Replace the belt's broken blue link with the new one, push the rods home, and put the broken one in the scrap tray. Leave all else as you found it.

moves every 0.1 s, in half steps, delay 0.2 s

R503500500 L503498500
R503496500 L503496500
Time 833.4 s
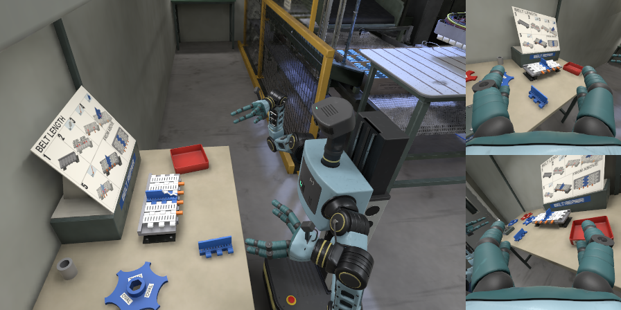C537 R518646517428507431439540568112t519434631i519566631m481566631r481434631e567715573 L525642369418507557555486582112t519566631i519434631m481434631r481566631e583713342

R501490501e500490500 L503490500e500492500
R501480501e500482500 L501480501e500482500
R501470501e500472497 L501470501e499470501
R503460500e501462499 L501460501e499460501
R503448500e500450500 L503450500e500450500
R503440500e499440504 L503440500e501440496
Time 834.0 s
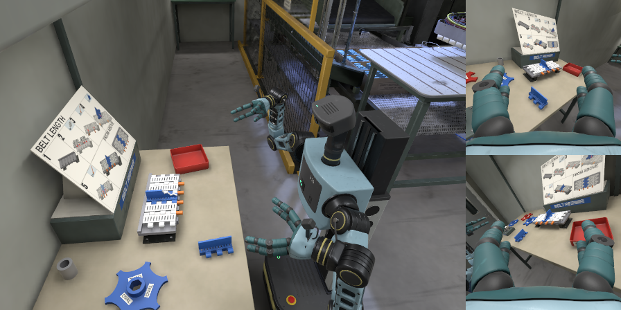C537 R518643517428508431439540568112t519434631i519566631m481566631r481434631e567713573 L525639368418507557555486582112t519566631i519434631m481434631r481566631e583710342

R503434500e497434509 L503434500e501434493
R501438501e499438507 L503438500e500440494
R501442501e500444503 L501442501e500444497
R503446500e500448500 L501446501e500448500
R503446500e500448500 L503446500e500448500
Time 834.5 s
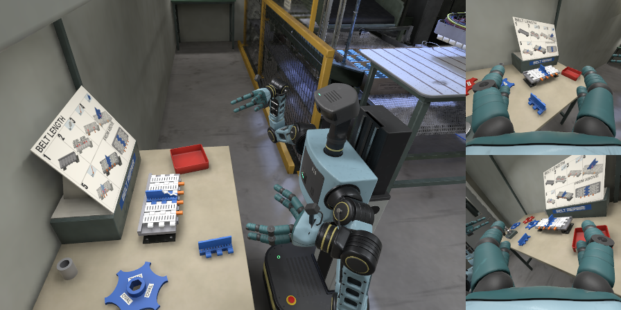C537 R518630517428508431439540568112t519434631i519566631m481566631r481434631e566698574 L525626368418507557555486582112t519566631i519434631m481434631r481566631e583695341

R503448500e500450497 L503448500e500450500
R503448500e501450499 L503446500e500448500
R504448501e500450497 L504448501e500450503
R504446501e501448499 L504446501e499448501
R503444500e500446500 L503444500e500446500
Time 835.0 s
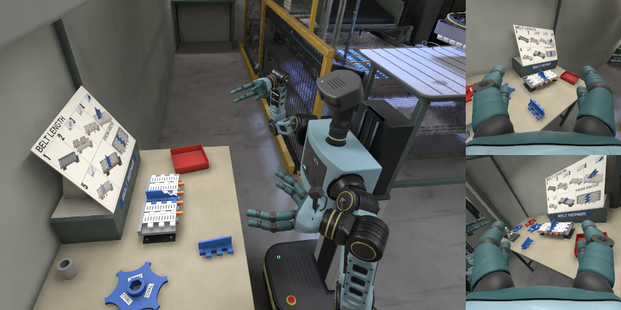C537 R518620517428508431439540568112t519434631i519566631m481566631r481434631e566689574 L525615368418507557555486582112t519566631i519434631m481434631r481566631e583686341

R503446500e500446500 L501446501e500446500
R501444501e500446500 L501444501e500446500
R501444501e500446500 L501444501e500446500
R501442501e500444500 L503442500e500444500
R503444500e500446500 L503444500e500446500
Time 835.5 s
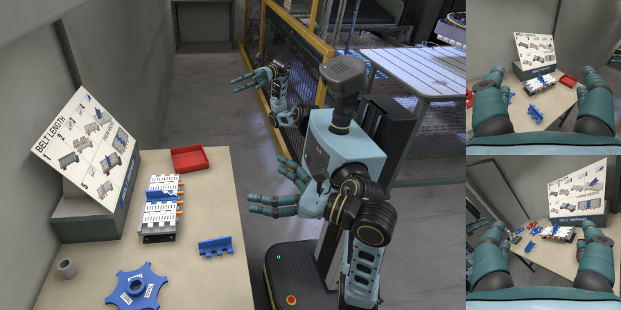C537 R518607517428508431439540568112t519434631i519566631m481566631r481434631e566675574 L525603369418507557555486582112t519566631i519434631m481434631r481566631e583672341

R504446501e500446500 L504444501e500446500
R504448501e500448500 L504446501e500448500
R503448500e500450500 L503448500e500450500
R503448500e500448500 L503448500e500450500
R503448500e500450500 L503448500e500450500
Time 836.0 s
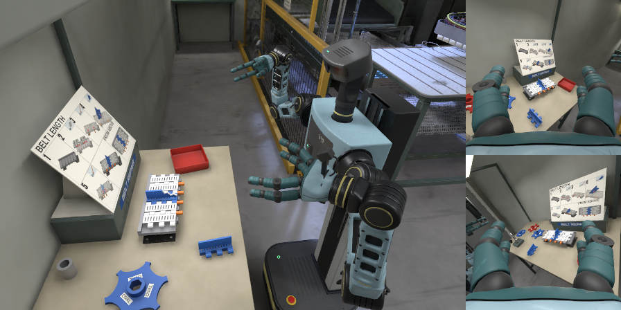C537 R518597517428508431439540568112t519434631i519566631m481566631r481434631e566665574 L525592369418507557555486582112t519566631i519434631m481434631r481566631e583663341

R503450500e501452499 L503450500e501452501
R503448500e500450500 L503448500e500450500
R504450501e500452497 L503450503e499452501
R503454503e501456496 L503454503e499454504
R503462503e503466491 L504462501e500462508
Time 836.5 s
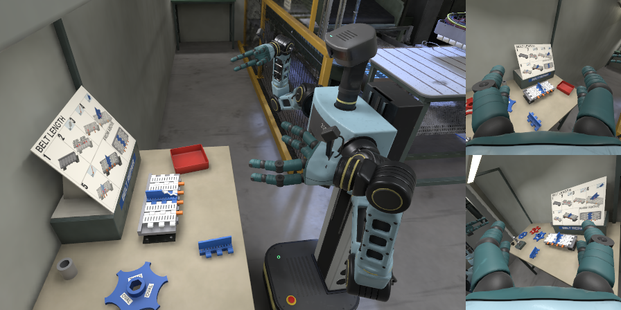C537 R518586517428508431439540568112t519434631i519566631m481566631r481434631e566655574 L525581368418507557555486582112t519566631i519434631m481434631r481566631e583652341

R503472500e501474493 L503472500e500472506
R503482500e501484496 L503482500
hold
hold
hold
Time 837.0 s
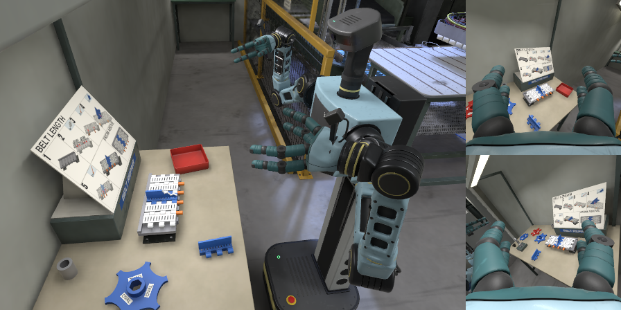C537 R518578517428507431439540568112t519434631i519566631m481566631r481434631e567647573 L525574368418507557555486582112t519566631i519434631m481434631r481566631e583645342

hold
B501506500
B503519500
B505533500
B507543500
L502504483 B508547500
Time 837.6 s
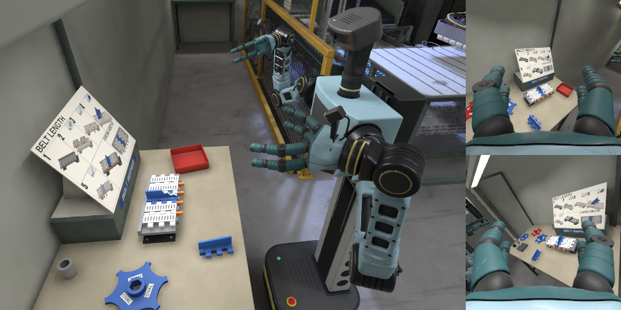C537 R518578516428507431439541568112t519434631i519566631m481566631r481434631e567647569 L525573367418508557555487582112t519566631i519434631m481434631r481566631e583645339

B508544500
B506533500
B503518500
hold
hold
